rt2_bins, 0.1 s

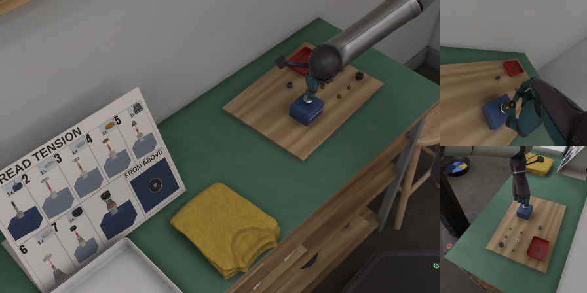R 546 16 98, 0 0 -100, 57 -82 0, 7, tips 18 31 107, 18 61 108, 6 45 63, -10 42 56, -22 42 51. Base. Camera -57 991 1186, 45 -46 -76, -72 -69 0

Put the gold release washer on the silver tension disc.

0 128 128 124 128 128 128 255 128 128 128 128 128 128 128 128 128 128 128 128 128 128 128 128 128 128
